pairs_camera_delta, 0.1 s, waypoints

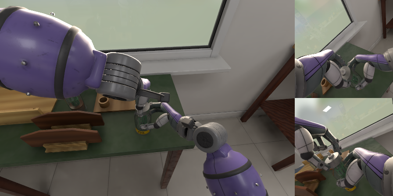R -12 70 500, -89 28 35, 4 -73 68, 53, tips 15 13 124, 21 80 126, 4 81 125, -13 78 122. L -16 28 457, -1 69 72, -18 71 -68, 39, tips 16 -18 124, 24 -73 125, 6 -72 125, -10 -44 56. Base. Camera 484, 0 -69 -72

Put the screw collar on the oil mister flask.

R: position x=-1 y=+2 z=+2 rotation rx=-0.3 ry=+0.4 rz=-0.5 grip=-15 thumb thumb_x=+2 thumb_y=+41 thumb_z=-12 index index_x=-1 index_y=-22 index_z=-5 middle middle_x=+1 middle_y=-12 middle_z=-3 ring ring_x=+0 ring_y=-6 ring_z=-1 | L: position x=+1 y=+2 z=+2 rotation rx=-0.1 ry=+22.2 rz=+22.7 grip=-14 thumb thumb_x=+2 thumb_y=-25 thumb_z=-6 index index_x=-1 index_y=+12 index_z=-3 middle middle_x=+0 middle_y=+10 middle_z=-3 ring ring_x=+0 ring_y=+1 ring_z=+0 | base forward=+0 left=+0 turn_left=+0.0
